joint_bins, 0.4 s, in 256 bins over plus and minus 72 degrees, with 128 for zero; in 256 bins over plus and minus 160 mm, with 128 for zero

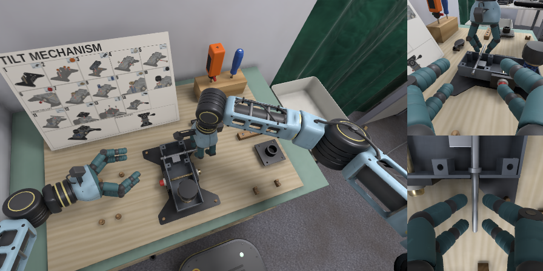R joints 75 4 -82 64 75 -89 59, 519 25 53, -1 3 -100, 100 -1 -1, 17, tips 19 -17 131, 19 16 131, -19 17 131, -19 -16 131. L joints 38 72 -56 87 161 -61 -13, 492 247 125, 24 -94 -22, -97 -25 -1, 59, tips 19 38 131, 19 -38 131, -19 -37 132, -19 38 131. Torso joints 640. Base. Camera 253 182 692, 42 -25 -87, -33 -94 11

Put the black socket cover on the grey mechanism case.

130 151 133 157 133 124 133 74 128 122 128 128 134 128 128 134 128 128 122 128 128 128 128 128 128 128 128 136 128 128 128 128 128 128 128 128 128 128 128 128 128 128 128 128
